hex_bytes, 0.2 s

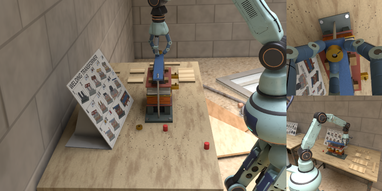R 52 584 1705, 0 100 0, 70 0 -72, 35, tips 0 -25 146, 22 13 146, -22 13 146. Base. Camera 802, -2 43 90, 100 4 0

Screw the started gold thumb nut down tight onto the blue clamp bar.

800800800800800800C21800800800800800800800800800800800800
